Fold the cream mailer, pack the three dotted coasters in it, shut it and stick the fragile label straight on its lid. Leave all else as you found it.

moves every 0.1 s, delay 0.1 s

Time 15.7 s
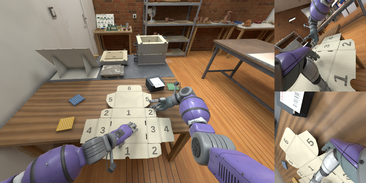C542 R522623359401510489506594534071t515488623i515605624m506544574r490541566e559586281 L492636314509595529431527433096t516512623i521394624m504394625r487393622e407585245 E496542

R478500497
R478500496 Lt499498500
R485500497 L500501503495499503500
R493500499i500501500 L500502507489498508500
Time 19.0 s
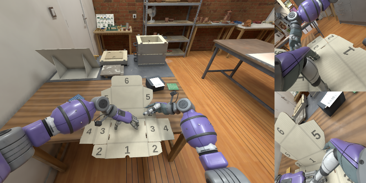C542 R515620344405526481498554584070t515488623i515602625m506544574r490541566e569600256 L488637329502600504400503496096t515513622i521394624m505392625r487393622e417571274 E496542

R499502480520499501500 L498510494518500503500t500497501
R499504479521499501500 L498510495519500503500m498503501e485502485
R499505479519499501500 L498510495520500503500t501496501
R499506480517499501500 L498510496520500501500t502496501
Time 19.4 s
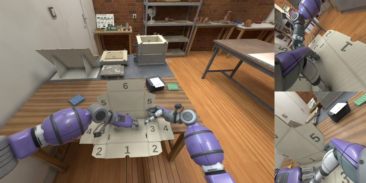C542 R515621336405530488497527596068t515488623i515598626m506544574r490541566e569604242 L488637328500595531400502496096t514513622i521393624m504393626r487393622e410571268 E496542

R500509480517499501500i502494501e499504472 L498510496520500501500t502495501
R500510481516500501500e503502475 L498511497520500501500m501499499
R500513482514500501500e501502478 L499511497518501501500t503494502i501503501
R500516482514499501500i501496501e498502480 L499511498515501501500i502503501
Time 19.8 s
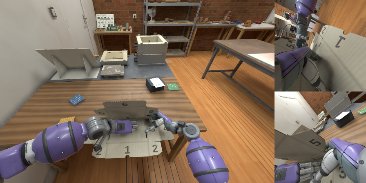C542 R515624328405531496497502600068t515488623i516597626m506544574r490541566e569605232 L488637328500582558400502497096t513513622i519392623m504394626r487393622e407578258 E496542

R500518483512499501500i500496501e500500484 L499511499513500500500i503504502
R501518485509500500500i500495501e499500486 L498511499512500501500t504495501
R501513490505500500500 L498511500508500501500t505495501i504505502
R500508495i499494501 Lt506495501
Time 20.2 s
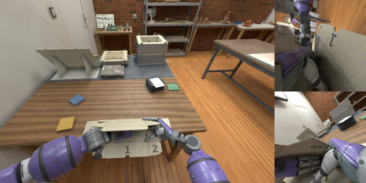C542 R515629322405530501497486599069t515488623i517600625m506544574r490541566e568606226 L488638327501569572400503498096t512513622i518392623m504394625r487393622e408584249 E496542

Ri498492502 L499509501t508496501i505506502
Ri498491502 Li505507503
Ri497490502 Lt509496501i506507503
Lt510496501i506507503
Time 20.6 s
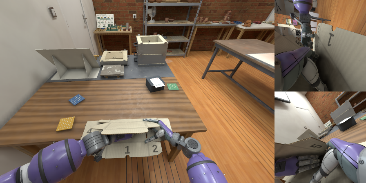C542 R515630322405530501497484599069t515488623i517601625m506544574r490541566e567606226 L488638327501568573400503498096t511512622i518392623m504394625r487393622e408584249 E496542

Lt511496502i507508503
Ri498490502
R500499504495500499500t500506501i498496501 Lt511496502i507508503
R500491513489499499500t500511501i499498500 L498510500499499502500t512496501
